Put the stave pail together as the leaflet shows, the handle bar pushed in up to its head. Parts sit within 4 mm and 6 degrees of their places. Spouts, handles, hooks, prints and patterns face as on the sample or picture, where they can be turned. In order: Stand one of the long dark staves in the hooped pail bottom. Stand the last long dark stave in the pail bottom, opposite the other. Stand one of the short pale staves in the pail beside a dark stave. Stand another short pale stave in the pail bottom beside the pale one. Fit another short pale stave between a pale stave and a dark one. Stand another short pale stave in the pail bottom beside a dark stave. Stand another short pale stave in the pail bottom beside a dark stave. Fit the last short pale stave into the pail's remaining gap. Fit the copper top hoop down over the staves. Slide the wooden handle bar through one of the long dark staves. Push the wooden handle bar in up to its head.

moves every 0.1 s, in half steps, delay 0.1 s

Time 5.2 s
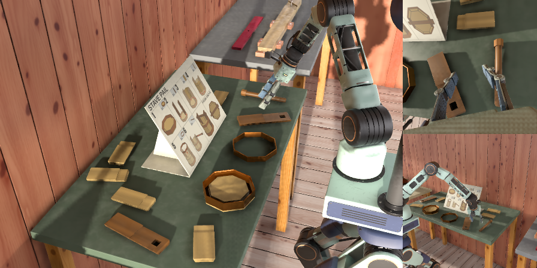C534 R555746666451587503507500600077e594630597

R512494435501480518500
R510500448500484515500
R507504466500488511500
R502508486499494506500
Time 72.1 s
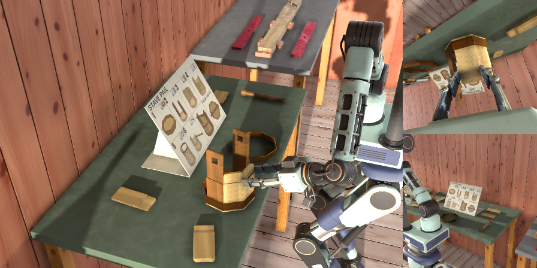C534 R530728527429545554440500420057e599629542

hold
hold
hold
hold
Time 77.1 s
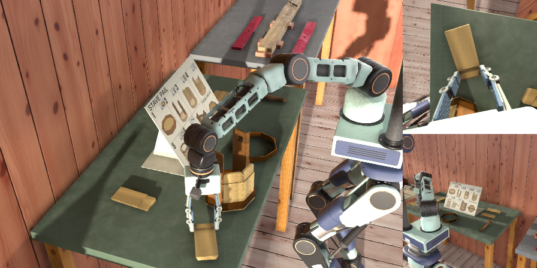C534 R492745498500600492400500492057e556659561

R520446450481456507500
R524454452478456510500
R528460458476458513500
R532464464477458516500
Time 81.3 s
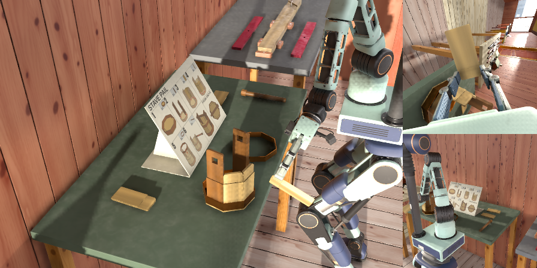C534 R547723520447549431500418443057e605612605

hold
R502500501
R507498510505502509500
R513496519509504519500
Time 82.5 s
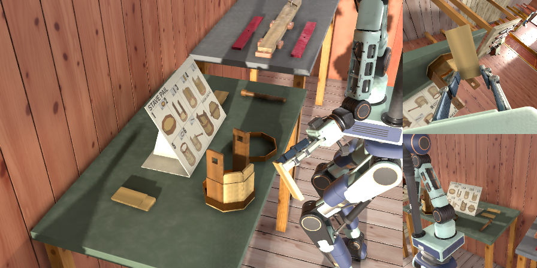C534 R553721534417537458522453414057e619612592

R478484538539516524500
R467482538541514521500
R454482534540512514500
R444484527533510509500
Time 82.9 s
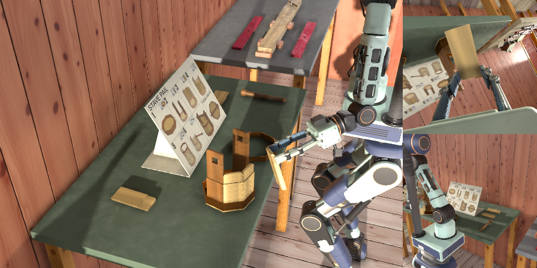C534 R547717542408531478518485403057e622614588

R450494515522506505500
R463502505510502502500
R478502501504502502500
R488500501
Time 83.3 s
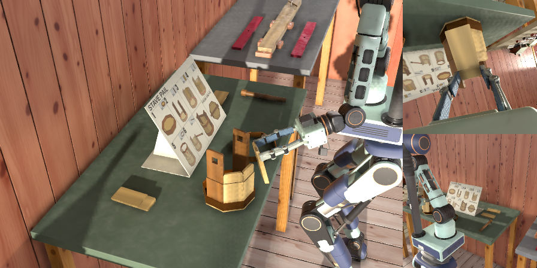C534 R538716545406531486514499401057e620615587

R496500500
hold
hold
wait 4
R500502500500500511500
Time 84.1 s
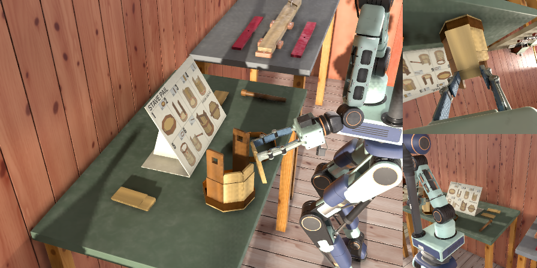C534 R537716545406530487514500401057e619615587

R498504499497500521500
R498506499495500526500
R497506501497500527500
R498506499497500527500
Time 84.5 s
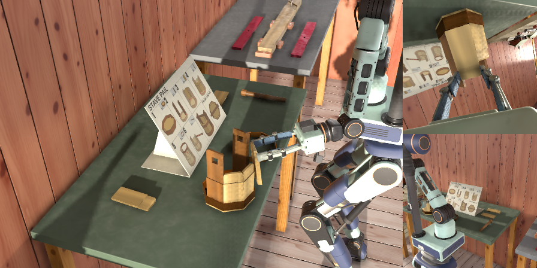C534 R536717545402516487514500401057e618621579

R499504497496500524500
R496506500498500514500
R493506501e503518484
R494510499e500512489
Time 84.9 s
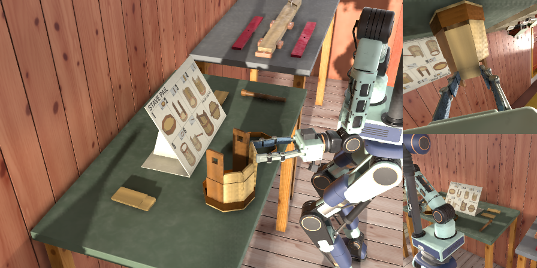C534 R535718545401502486514500401057e615631570

R498514499500500500500
R499518502
R502518501
R503518499
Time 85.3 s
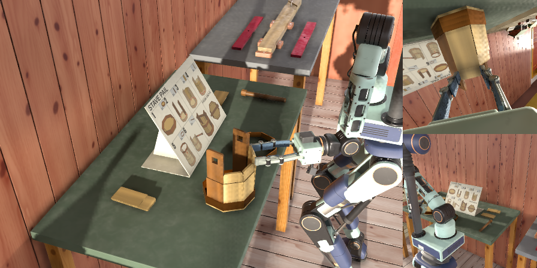C534 R535721545401501486514500401057e615634567

R502522501
R502518501
R502512501
hold
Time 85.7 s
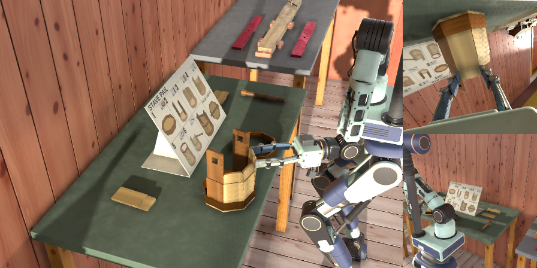C534 R535723545401499486514499401057e614637565

hold
R496514498501500492500
R492520499501500487500
R492524499501500487500
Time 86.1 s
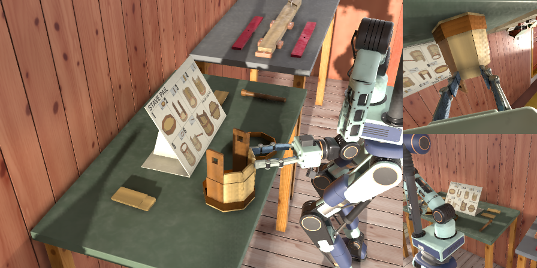C534 R535724544401502486514499401057e614637565

R496526498
R498526499
R499530497
R501524498
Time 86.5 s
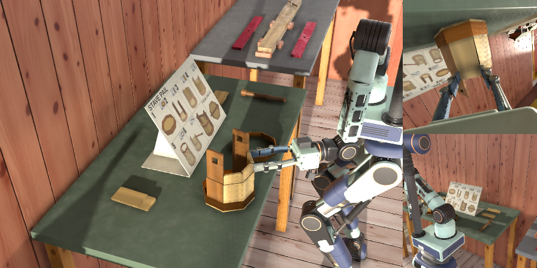C534 R534728545401504486514499401057e613638565

R500522500
R498514499
R498504499
hold
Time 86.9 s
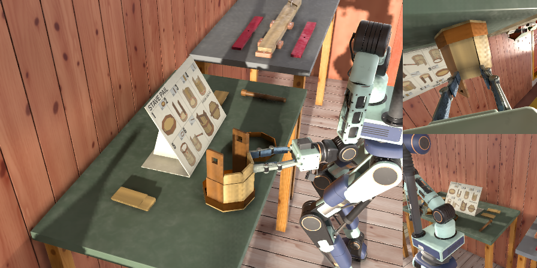C534 R534728544401504486514499401057e613639564

R500504500
hold
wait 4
R500504500502500496520
hold
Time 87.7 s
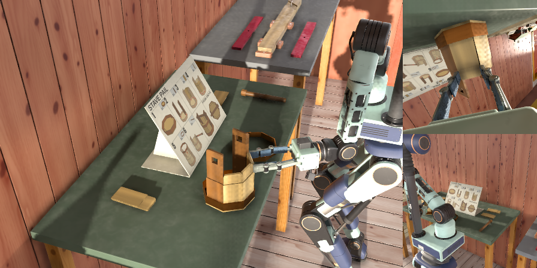C534 R534728544401505486514499401057e613638565

hold
R501502498
hold
hold
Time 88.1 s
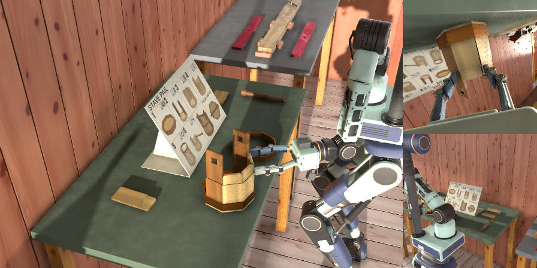C534 R534728544401506486514499401077e613637565

R513498501
R533496504499502502500
R556490508492502507500
R574480511483502512500
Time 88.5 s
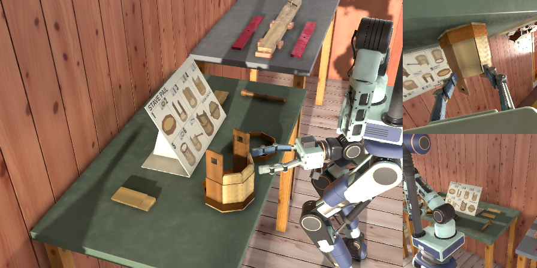C534 R539727545401505487513499401077e614637565

R571474517476504515500
R554472518472506518500
R531478514473508516500
R515484511476508513500
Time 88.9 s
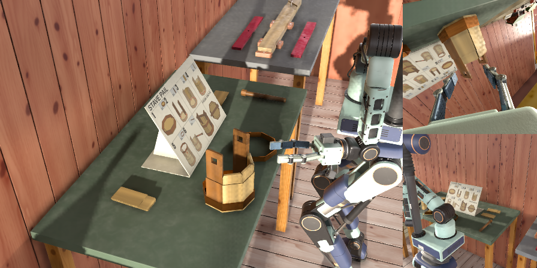C534 R552722549401492490511482402077e620639561

R507490508483504508500
hold
hold
hold
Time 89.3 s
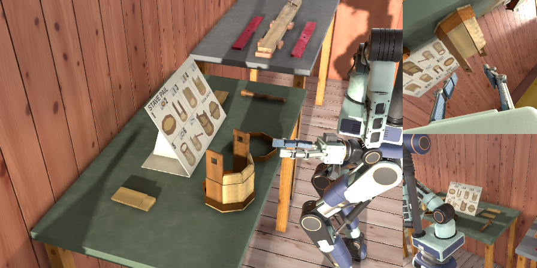C534 R553720550401486493510473404077e621642559

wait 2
B500501500
B499504500
B498508500
B498512500
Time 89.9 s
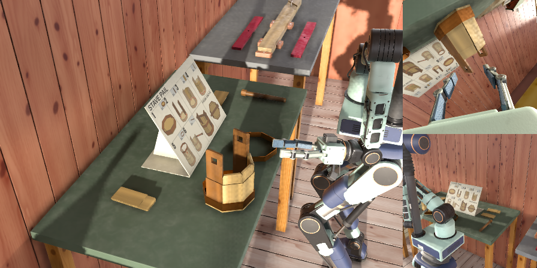C534 R553720549401486493510473404077e621642559

B497516500
B496520500
R500500500 B496523500
B495526500
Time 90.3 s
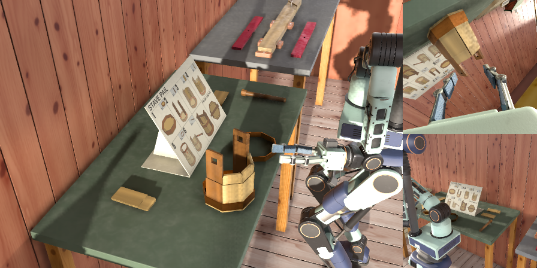C534 R552720541401486493510473404077e619642552

B494529500
B494532500
B494533500
B493535500
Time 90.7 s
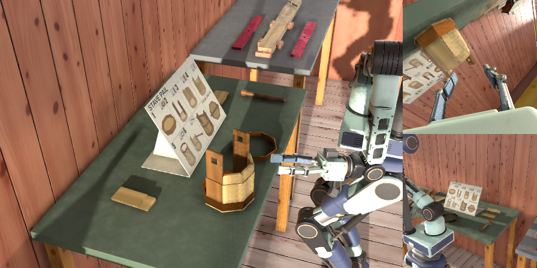C534 R549720528401486493510473404077e617642540

B493537500
B493537500
B493538500
B492538501
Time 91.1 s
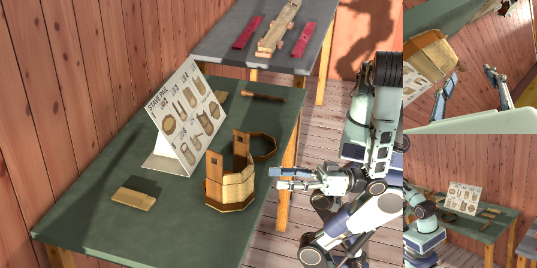C534 R545720512401487493510473404077e613642524

B492538501
B493536500
B494535500
B494533500
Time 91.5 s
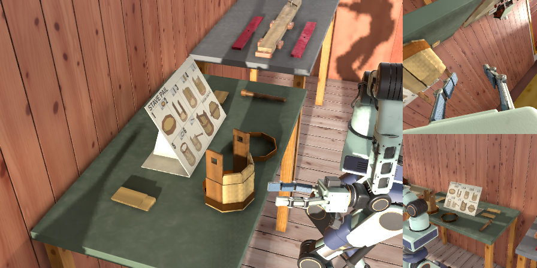C534 R542720496401486493510473404077e610642507

B494532500
B494529500
B495526500
B496523500
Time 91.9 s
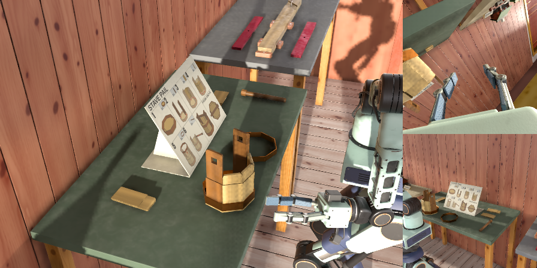C534 R540720482401486493510473404077e607642493

B496520500
B497515500
B498511500
B498508500
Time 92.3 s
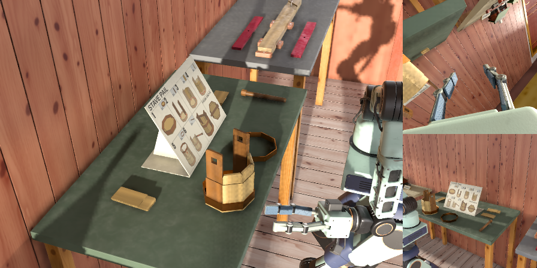C534 R538720474401486493510473404077e606642485

hold
hold
hold
hold
